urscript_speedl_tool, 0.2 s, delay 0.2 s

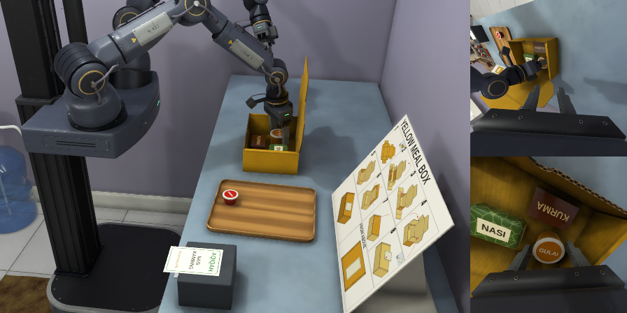R 156 759 1351, 12 99 6, -40 -1 92, 70. L 126 575 1517, 22 77 -60, 28 54 80, 35. Base. Camera 1593, 1 53 85, 100 -2 0

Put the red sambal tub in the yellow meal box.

speedl(in_tool([0.014, -0.034, -0.188, 0.01, 0.01, 0.00]), a=5) # right
rq_move(99) # right
speedl(in_tool([0.001, -0.001, -0.001, 0.00, 0.00, 0.00]), a=5) # left
rq_move(173) # left
set_base([0.000, 0.000, 0.00])
